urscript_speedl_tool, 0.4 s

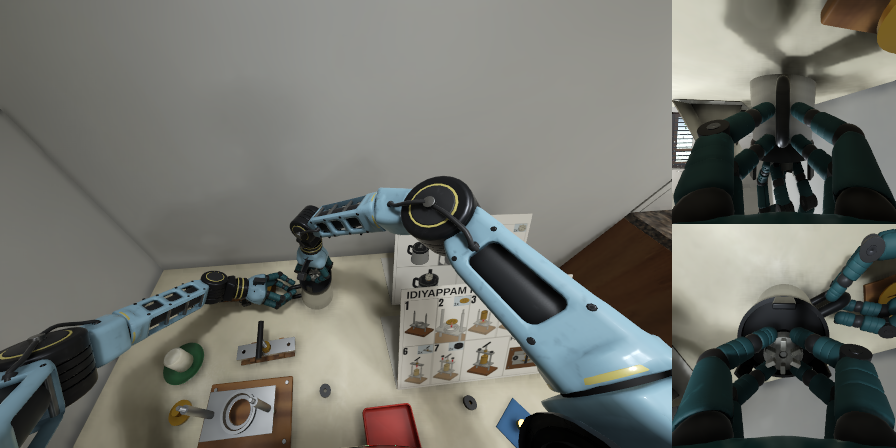R -64 601 369, 0 100 0, -97 0 24, 10, tips 19 -13 128, 19 13 128, -19 13 128, -19 -15 129. L -149 665 348, 84 50 22, -26 1 97, 14, tips 19 14 131, 19 -16 131, -19 -16 131, -19 15 131. Base. Head -6 46. Camera 733, 0 72 70, 100 0 0

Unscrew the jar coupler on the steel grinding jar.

speedl(in_tool([0.000, 0.000, 0.000, 0.00, 0.00, 0.00]), a=5) # right
rq_move(255) # right
set_thumb([0.000, -0.017, 0.013]) # right
set_index([0.000, 0.019, 0.022]) # right
set_middle([0.000, 0.019, 0.022]) # right
set_ring([0.000, -0.021, 0.024]) # right
speedl(in_tool([0.000, 0.000, 0.000, 0.00, 0.00, 0.00]), a=5) # left
rq_move(250) # left
set_thumb([0.000, -0.017, -0.007]) # left
set_index([0.000, 0.022, -0.010]) # left
set_middle([0.000, 0.021, -0.012]) # left
set_ring([0.000, -0.030, -0.011]) # left
set_base([0.000, 0.000, 0.000])
set_head([0.00, 0.00])
